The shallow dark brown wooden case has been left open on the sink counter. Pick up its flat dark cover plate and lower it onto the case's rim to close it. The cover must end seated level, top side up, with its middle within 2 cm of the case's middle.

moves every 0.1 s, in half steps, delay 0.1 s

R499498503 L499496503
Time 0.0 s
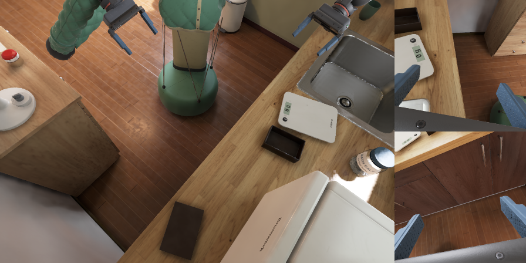C564 R460632404562565456434513426110e347689456 L606631412438565455446506584110e692609551

R503498490500502500500
R509502471501504502500
R518504444503510501500
R527508422505516502500
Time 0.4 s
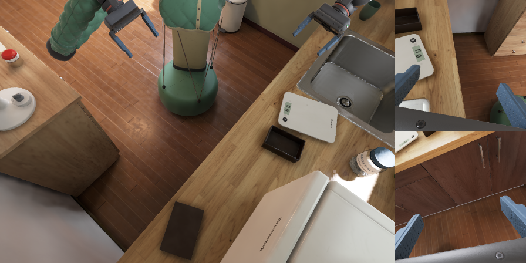C564 R462633400560566455432513428110e349689454 L607631412438565455446506584110e692609551

R533510405506520504500
R537510397506522504500
R536510395506524504500e563486438
R534510391507526506500e566482437
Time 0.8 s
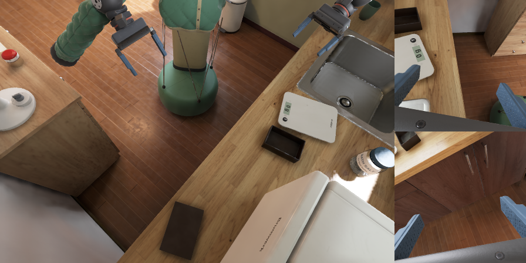C564 R469635380552570450422514439110e358686443 L607631411438565456446506584110e692609550

R533510394507526506500e568480441
R534510391507528506500
R534510396507530506500 L497498503
R534510396507530506500
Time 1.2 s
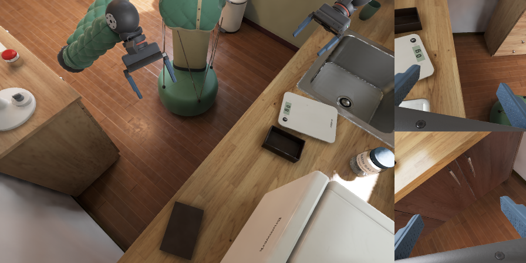C564 R477638357539575446412513455110e371682431 L607631412438565455446506584110e692609551

R535510393508530505500
R533510394508530505500
R532508396507530506500e584466450
R534508396507532506500
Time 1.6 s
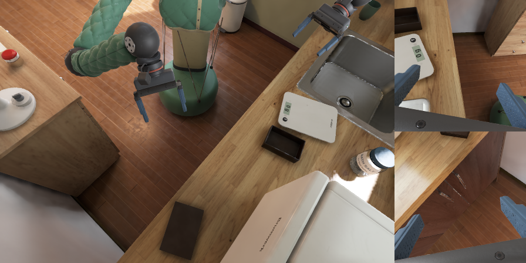C564 R484641335524580445404512475110e385674421 L606631412438565456446506584110e692609551

R534510396507530506500
R534508396507530506500
R534508396507530506500e578424458
R534510396507528506500e584420461
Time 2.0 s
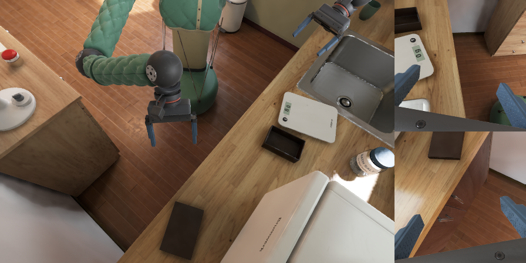C564 R492644313508584446400508497110e401666412 L606631412438565456446506584110e692609551

R530510397506526504500
R533516398506526504500
R530522397506526504500
R526532399506522504500 L499496503
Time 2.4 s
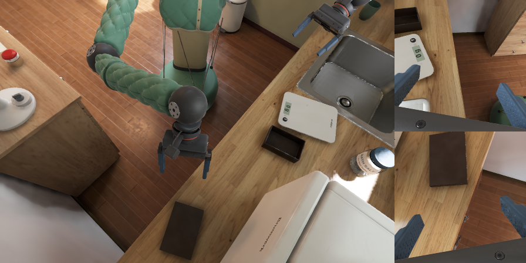C564 R499648291495587451401503516110e419651405 L606631412438565455446506584110e692609551

R517542406503518503500
R511554419501516504500
R501556440501512502500
R495546463 L497496503
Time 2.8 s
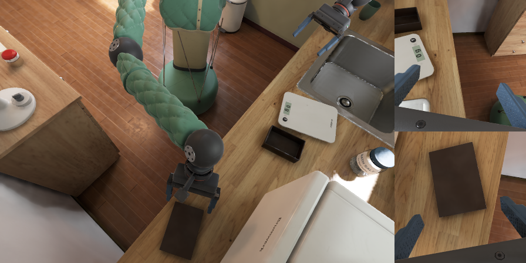C564 R503658272487588455404500528110e442641402 L607631412438565455446506584110e692609551

R489530483
R494512496
hold
hold
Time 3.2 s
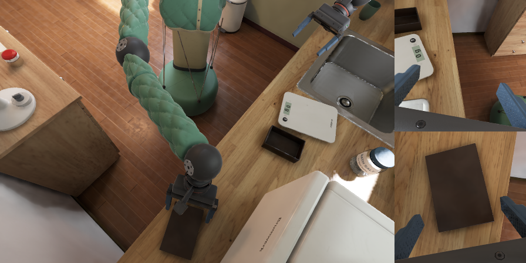C564 R502664268486588455404500529110e448640402 L606631412438565455446506584110e692609551

hold
hold
hold
R494494507
hold
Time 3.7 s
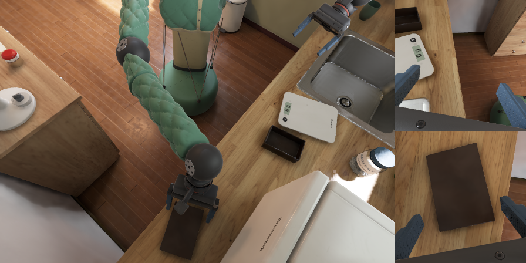C564 R502664268486588455404500529110e449640402 L607631412438565455446506584110e692609551

hold
hold
R497498503
R495508498
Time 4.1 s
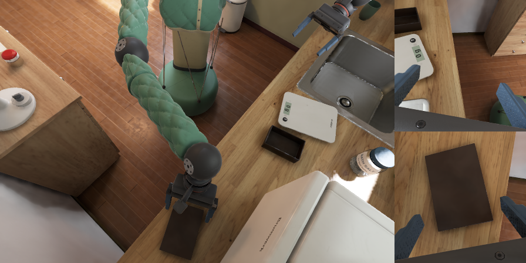C564 R501663269486588455404500529110e448640402 L606631412438565456446506584110e692609551

R495518491
R496526489
R494524489
R493520492
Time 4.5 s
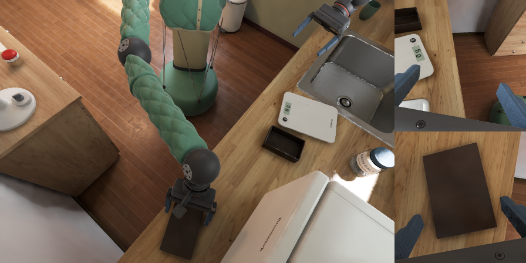C564 R501668266486588455404500529110e450640402 L607631412438565455446506584110e692609551

R493516494
R495514498
R495512498
hold
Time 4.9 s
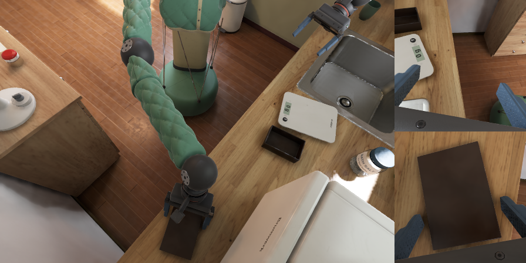C564 R500672264486588455404500529110e452641403 L606631412438565455446506584110e692609551

R497500503
hold
R498496505500500500475
hold
hold
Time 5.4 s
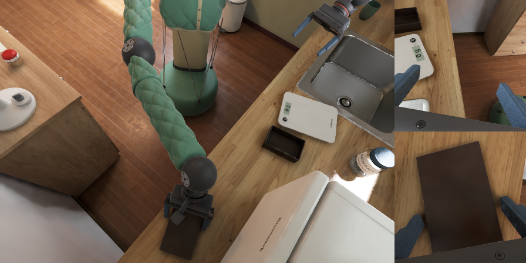C564 R500673264486588455404500529109e454641403 L606631412438565455446506584110e692609551

hold
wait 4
R499480509
R502458512
R510428520500494500500
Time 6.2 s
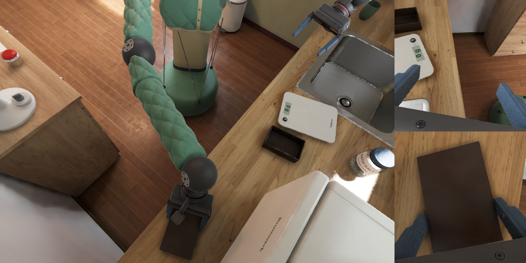C564 R500672264486588455404500529094e454640403 L607631412438565455446506584110e692609551

R519410529499488498500
R534408547499476498500e485490499
R550418565499466498500e472510500
R556444577499462498500e471528498
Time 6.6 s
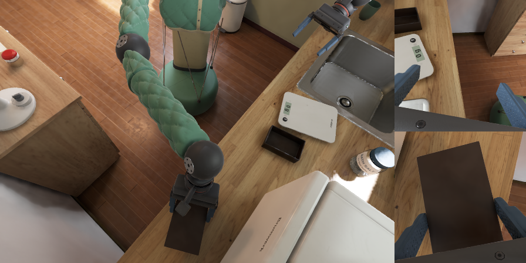C564 R504656269491588454402500521094e448637402 L606631412438565455446506584110e692609551

R562462582500460496500
R562484582500460496500
R562492582501460497500
R563496577501460497500
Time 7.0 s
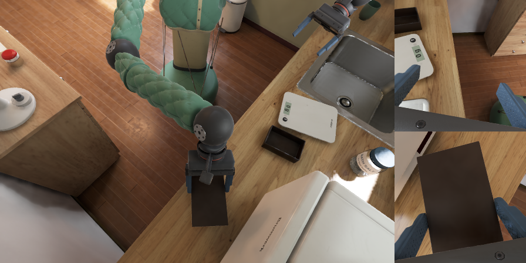C564 R517648285505588453400502493094e438644402 L606631412438565456446506584110e692609551

R566498574501458497500
R566498569500460496500
R569500566500460496500e522528502
R572498563499460498500e529526504
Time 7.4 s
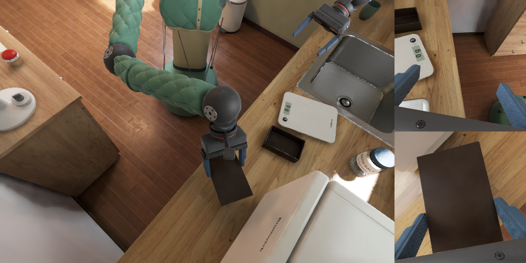C564 R530648300519588456406503466094e435650403 L606631412438565456446506584110e692609551

R576498561499460498500
R580496560499460496500
R581496557500460496500
R587496555501460497500
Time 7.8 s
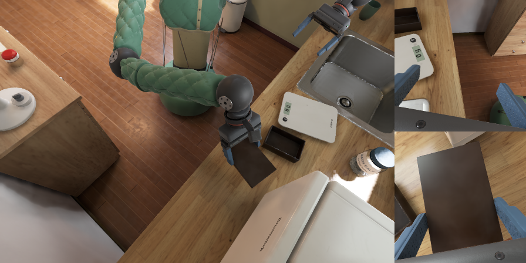C564 R546648312532587463420505440094e439654403 L607631412438565455446506584110e692609551

R592498553499460498500
R599504555499460496500e572508505
R599514555499464496500e576514508
R589530550499474498500
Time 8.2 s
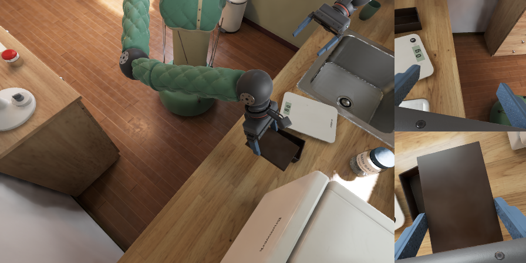C564 R565649323543587474440506420094e449655404 L607631412438565455446506584110e692609551

R574542543499482498500
R546546528
R522538513
R504520505
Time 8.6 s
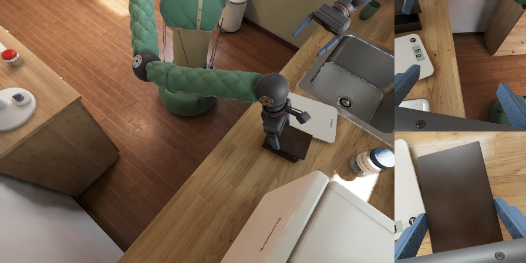C564 R581657331547586480452506412094e458660406 L607631412438565456446506584110e692609551

hold
R499496503
hold
R499496503
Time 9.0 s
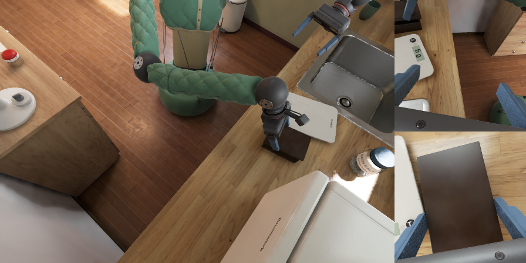C564 R582660331547586480452506412094e459662406 L606631412438565455446506584110e692609551

hold
R499494503
hold
hold
R498496501
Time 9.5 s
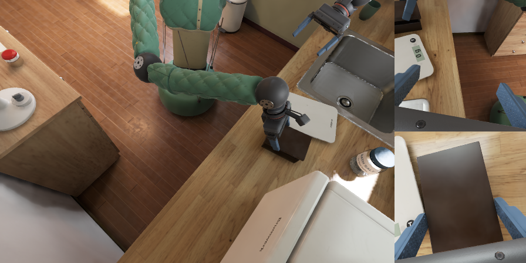C564 R582660331547586480452506412094e459661406 L606631412438565455446506584110e692609551

hold
hold
R497504503
R495510504
R495514504
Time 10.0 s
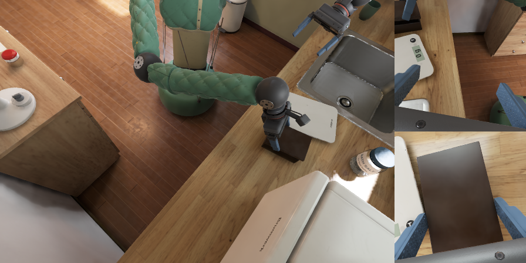C564 R582660331547586480452506412094e459661406 L606631412438565455446506584110e692609551

R497510503
R502506506
R507502506
R506502504499500503500
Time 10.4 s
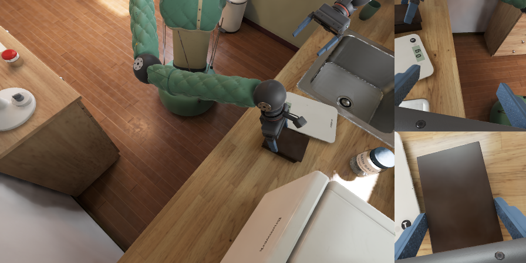C564 R582663331547586480452506412094e458663406 L606631412438565455446506584110e692609551

R501506504496500506500
R499506503495500508500
R496506501495500508500
R496504501
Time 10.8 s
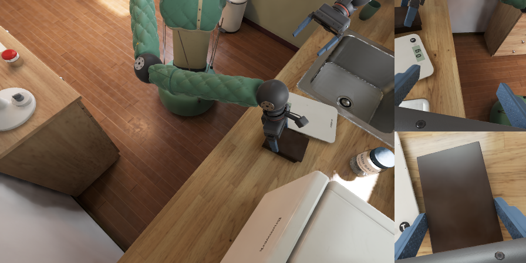C564 R583665332544587478452502412094e459663406 L607631412438565455446506584110e692609551

hold
R499500503500500500500
hold
R499500503500500500516
hold
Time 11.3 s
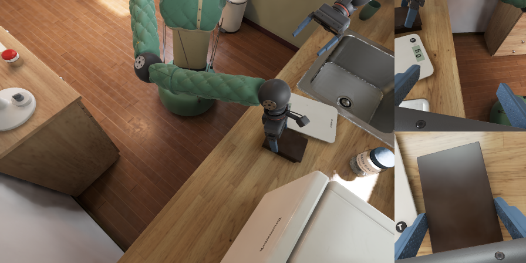C564 R583666332541588477452500412094e459662406 L606631412438565455446506584110e692609551

hold
hold
R497492503
R495480504e516498503
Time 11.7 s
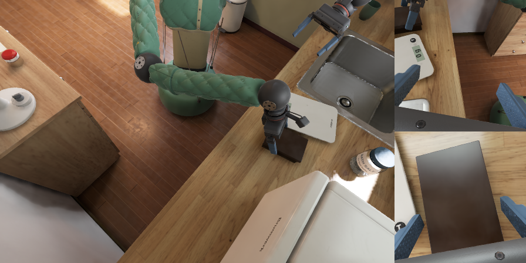C564 R583666332541588477452500412110e459662406 L607631412438565456446506584110e692609551

R489462506
R481440513
R472424517
R465414519
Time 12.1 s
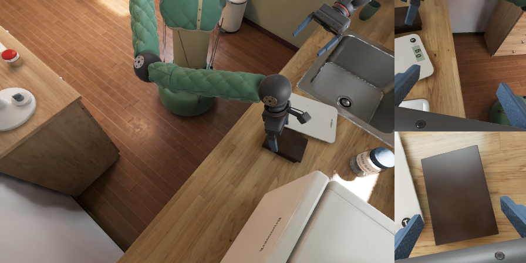C564 R581660333541588477452500412110e458660406 L607631412438565455446506584110e692609551

R459414522
R469434520
R478454515e501484497
R488474507e509496501
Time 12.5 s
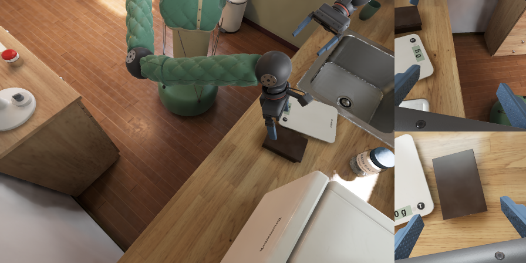C564 R574644336541588477452500412110e453653404 L606631412438565455446506584110e692609551

hold
hold
hold
hold
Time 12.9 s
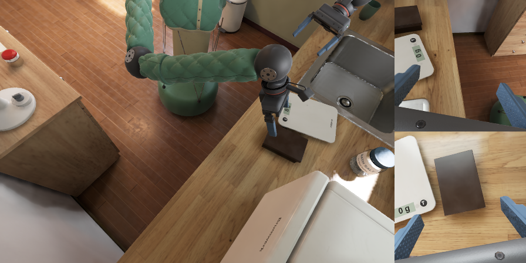C564 R573641337541588477452500412110e453652404 L607631412438565455446506584110e692609551

hold
hold
hold
hold
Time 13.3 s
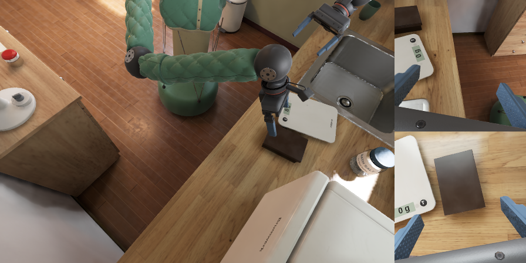C564 R573641337541588477452500412110e453652404 L606631412438565455446506584110e692609551

hold
hold
hold
hold
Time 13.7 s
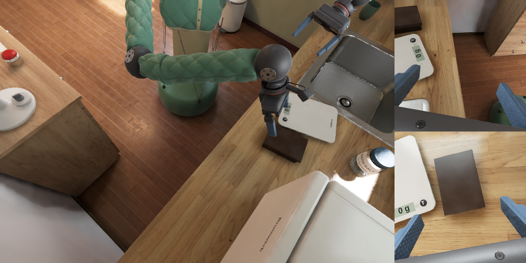C564 R573641337541588477452500412110e453652404 L606631412438565455446506584110e692609551

done
